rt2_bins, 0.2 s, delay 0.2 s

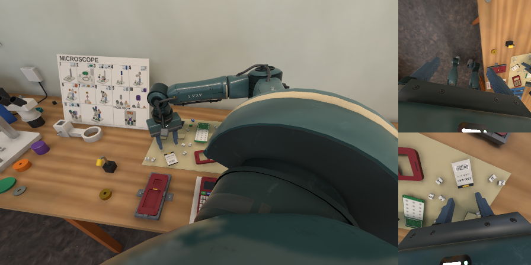R 414 -371 820, 0 0 -100, 52 85 0, 49. L 471 96 1120, 0 0 -100, 0 -100 0, 110. Base. Head -57 43. Camera 75 -70 1286, 40 -61 -68, -84 -55 0

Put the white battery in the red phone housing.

0 120 135 120 128 128 128 141 128 128 128 128 128 128 0 128 128 128 128 128
